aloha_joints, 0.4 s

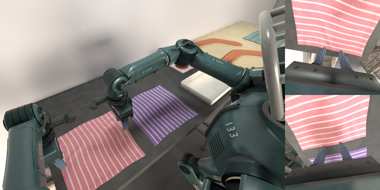R joints 107 -4 -97 68 -71 89 4, 458 92 59, 0 0 -100, 93 -38 0, 42. L joints 115 45 -115 76 -71 88 -85, 539 316 57, -1 -1 -100, -93 37 1, 42. Torso joints 245. Base. Camera 195 358 540, 39 -63 -68, -85 -53 0
[2.007, 0.783, -2.011, 1.323, -1.235, 1.537, -1.488, 0.38, 1.864, -0.076, -1.693, 1.193, -1.244, 1.554, 0.065, 0.39, 0.245, 0.000, 0.000, 0.000]

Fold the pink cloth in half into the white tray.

[1.935, 0.796, -2.023, 1.352, -1.272, 1.456, -1.494, 0.38, 1.814, -0.076, -1.756, 1.238, -1.271, 1.468, 0.114, 0.39, 0.244, 0.000, 0.000, 0.000]
